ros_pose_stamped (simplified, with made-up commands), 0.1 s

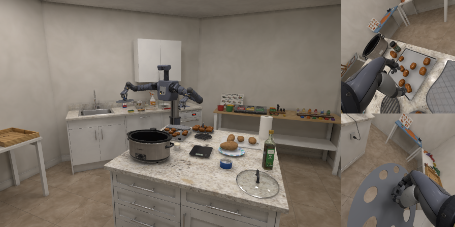R 552 -261 303, 0 0 -100, 94 34 0, 9, tips 15 30 124, 15 62 126, 7 45 63, -10 43 56, -22 42 51. L 300 557 274, 0 1 -100, -100 0 0, 55, tips 15 -12 125, 24 -82 126, 7 -83 126, -10 -40 66, -22 -39 59. Base. Camera 1845 2094 715, -65 -73 -22, -75 67 0
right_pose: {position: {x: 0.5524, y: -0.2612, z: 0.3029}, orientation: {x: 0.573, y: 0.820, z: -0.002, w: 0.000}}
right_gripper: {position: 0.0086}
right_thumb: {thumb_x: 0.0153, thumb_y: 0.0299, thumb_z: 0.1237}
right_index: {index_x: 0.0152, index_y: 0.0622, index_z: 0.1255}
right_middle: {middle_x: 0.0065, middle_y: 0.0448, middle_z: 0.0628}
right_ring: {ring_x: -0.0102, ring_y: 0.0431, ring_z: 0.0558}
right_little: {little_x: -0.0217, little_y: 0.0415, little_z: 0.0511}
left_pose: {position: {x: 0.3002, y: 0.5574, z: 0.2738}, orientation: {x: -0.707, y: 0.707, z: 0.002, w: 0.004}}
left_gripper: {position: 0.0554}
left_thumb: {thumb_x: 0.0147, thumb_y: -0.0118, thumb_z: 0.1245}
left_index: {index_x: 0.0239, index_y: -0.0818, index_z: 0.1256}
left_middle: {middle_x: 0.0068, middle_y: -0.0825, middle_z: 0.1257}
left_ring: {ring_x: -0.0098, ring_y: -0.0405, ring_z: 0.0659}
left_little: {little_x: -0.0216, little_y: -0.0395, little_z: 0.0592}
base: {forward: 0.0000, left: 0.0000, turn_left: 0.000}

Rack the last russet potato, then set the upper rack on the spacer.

right_pose: {position: {x: 0.5520, y: -0.2609, z: 0.3040}, orientation: {x: 0.573, y: 0.820, z: -0.002, w: 0.000}}
right_gripper: {position: 0.0000}
right_thumb: {thumb_x: 0.0187, thumb_y: 0.0609, thumb_z: 0.1107}
right_index: {index_x: 0.0220, index_y: 0.0298, index_z: 0.1097}
right_middle: {middle_x: 0.0065, middle_y: 0.0448, middle_z: 0.0629}
right_ring: {ring_x: -0.0104, ring_y: 0.0434, ring_z: 0.0556}
right_little: {little_x: -0.0213, little_y: 0.0415, little_z: 0.0511}
left_pose: {position: {x: 0.2996, y: 0.5577, z: 0.2738}, orientation: {x: -0.707, y: 0.707, z: 0.001, w: 0.004}}
left_gripper: {position: 0.0553}
left_thumb: {thumb_x: 0.0147, thumb_y: -0.0121, thumb_z: 0.1245}
left_index: {index_x: 0.0239, index_y: -0.0816, index_z: 0.1256}
left_middle: {middle_x: 0.0068, middle_y: -0.0830, middle_z: 0.1257}
left_ring: {ring_x: -0.0098, ring_y: -0.0405, ring_z: 0.0655}
left_little: {little_x: -0.0214, little_y: -0.0395, little_z: 0.0589}
base: {forward: 0.0000, left: 0.0000, turn_left: 0.017}
